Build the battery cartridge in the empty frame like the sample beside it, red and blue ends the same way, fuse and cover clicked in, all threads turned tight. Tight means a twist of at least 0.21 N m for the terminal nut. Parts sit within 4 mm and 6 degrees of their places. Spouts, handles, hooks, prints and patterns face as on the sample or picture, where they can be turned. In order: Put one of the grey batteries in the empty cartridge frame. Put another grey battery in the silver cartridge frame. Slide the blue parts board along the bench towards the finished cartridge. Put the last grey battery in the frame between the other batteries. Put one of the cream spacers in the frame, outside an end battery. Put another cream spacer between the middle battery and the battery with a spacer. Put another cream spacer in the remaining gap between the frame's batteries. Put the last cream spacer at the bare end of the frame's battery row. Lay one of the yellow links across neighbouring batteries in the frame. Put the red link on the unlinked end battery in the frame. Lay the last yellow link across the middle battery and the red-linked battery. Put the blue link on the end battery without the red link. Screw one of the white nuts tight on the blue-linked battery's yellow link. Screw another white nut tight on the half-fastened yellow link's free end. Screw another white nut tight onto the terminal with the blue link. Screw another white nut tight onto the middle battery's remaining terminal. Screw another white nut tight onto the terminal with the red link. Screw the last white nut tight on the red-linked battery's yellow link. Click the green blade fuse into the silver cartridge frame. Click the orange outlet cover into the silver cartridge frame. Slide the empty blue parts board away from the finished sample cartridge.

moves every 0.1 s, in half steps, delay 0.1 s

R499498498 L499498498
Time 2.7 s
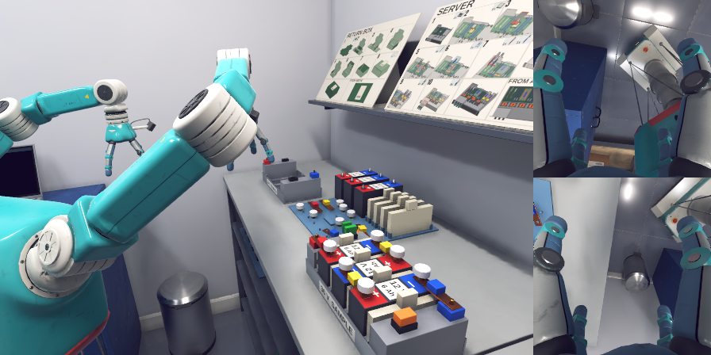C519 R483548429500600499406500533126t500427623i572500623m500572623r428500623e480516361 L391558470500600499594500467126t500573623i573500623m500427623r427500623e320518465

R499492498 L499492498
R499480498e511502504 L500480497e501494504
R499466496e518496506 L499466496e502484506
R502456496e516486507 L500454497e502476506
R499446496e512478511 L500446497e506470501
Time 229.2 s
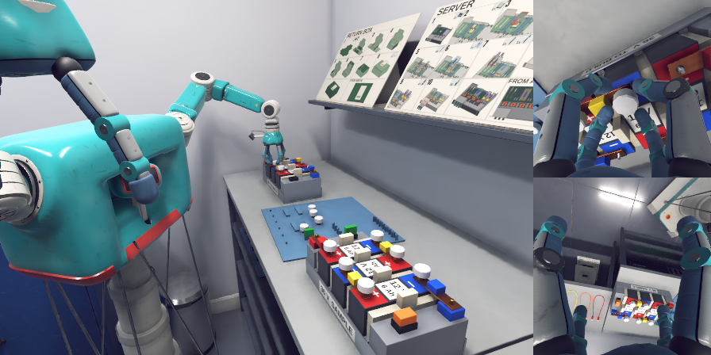C519 R461516301499600500528500596126t500427623i572500623m500572623r428500623e398496292 L504586555500600500436500576033t500524623i523500623m500478623r473500624e438508565

L493494498m500499500
Lr499500500
hold
L500500500500500500500
hold
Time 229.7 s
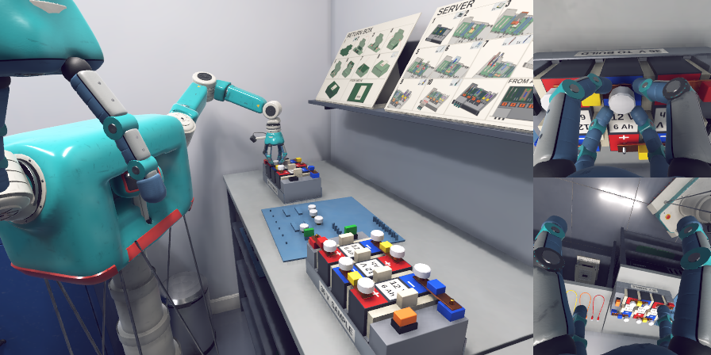C519 R461516302499600500528500596126t500427623i572500623m500572623r428500623e398496292 L504587556500600500415500552033t500524623i523500623m500477623r477500623e438507564

L497496500t500496500i495500500m500505500r504500500
hold
Lt500496500i495500500m500505500r505500500
Lt500496500i494500500m500505500r505500500
Lt500496500i495500500m500501500r500500499
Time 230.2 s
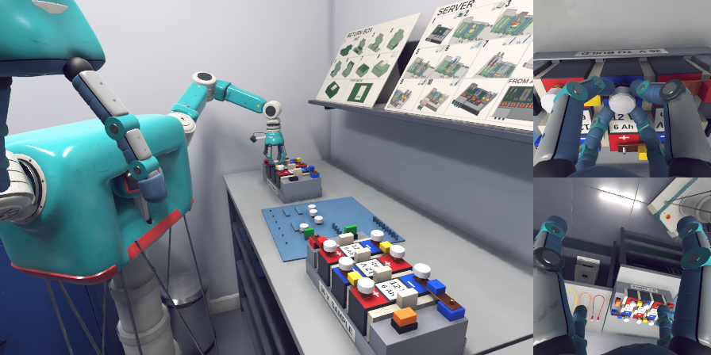C519 R461516301499600500528500596126t500427623i572500623m500572623r428500623e398496292 L504587555500600500414500552026t500520623i519500623m500480623r480500623e438507564

Lt500496501i494500500r500500499
Lt500496498i492500496m500509496r509500496
Lt500487492i479500487m500524487r524500488
Lt500482488i472500480m500531480r530500482
Lm500529481r529500483
L500498500500524500500i474500482m500528482
L500498500500568500500i474500483
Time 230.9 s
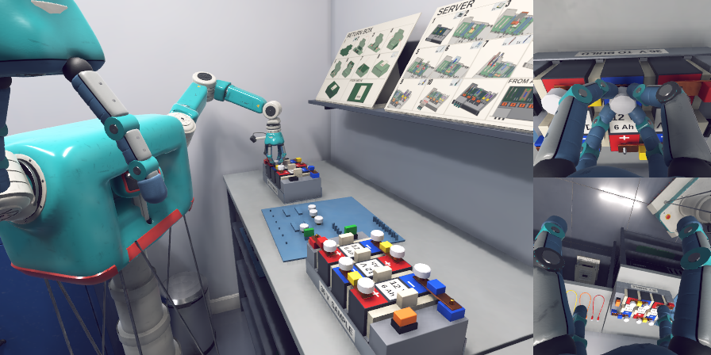C519 R461516301499600500528500596126t500427623i572500623m500572623r428500623e398496292 L504587555500600500414500552020t500516622i515500623m500483623r482500622e438507564

L500496500500600500500
L500496500500610500500t500482489i472500481m500530480r529500482
L500496500500610500500t500480487i470500477m500533477r532500478
L502496499500610500500t500478485i467500474m500535473r535500475
L500496497501612502500t500477484i466500472m499536471r536500473e500508503
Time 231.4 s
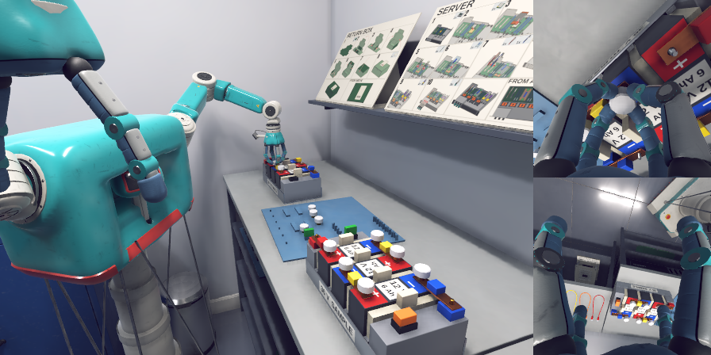C519 R461516302499600500528500596126t500427623i572500623m500572623r428500623e398496292 L504587556500600500480500598019t500516622i515500623m500483623r482500622e438507564

L500496497501612502500
L500496497500612500500m499536472
L499496496500612500500
L499496496500612500500
L499496496500612503500
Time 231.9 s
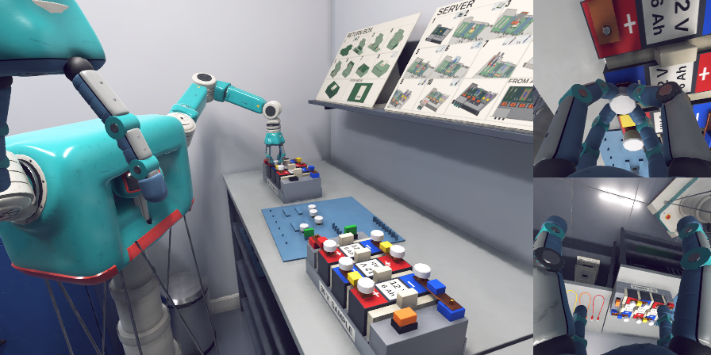C519 R461516302499600500528500596126t500427623i572500623m500572623r428500623e398496292 L504587556500600500573500568019t500515622i515500622m500483623r482500622e437508565

L498496494500612503500
L496496495500610500500
L496496495500610500500e495506504
L496496495500612500500
L495496497501612502500
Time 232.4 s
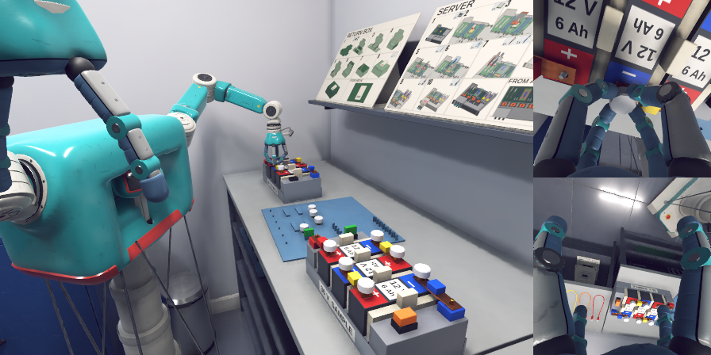C519 R461516302499600500528500596126t500427623i572500623m500572623r428500623e398496292 L505587556500600500597500474019t500515622i515500622m500483623r482500622e438509565

L495496497501612502500
L493496498500612503500
L493496498498612501500
L493496498500610500500
L494494499500610500500i466499472m499536472r536499474
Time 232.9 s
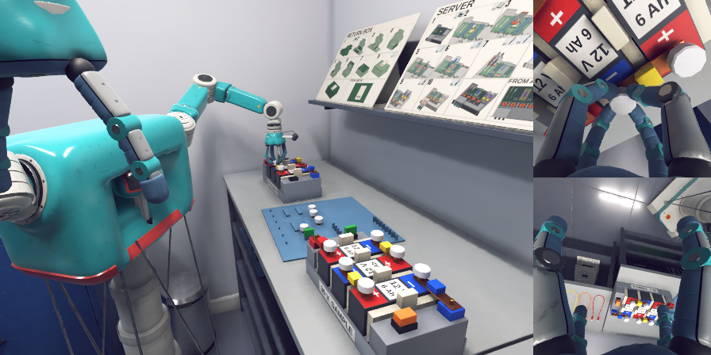C519 R462516302499600500528500596126t500427623i572500623m500572623r428500623e398496292 L505587555500600500528500404019t500515622i515500622m500483623r482500622e438509565

L493494501501612502500
L493496501501612502500i466499472m499536472r536499474e497506503
L494494502501610502500i466499472m499536472r536499474
L494494502500610503500i466499472m499536472r536499474
L497494503500612500500i466499472m499537472r536499474
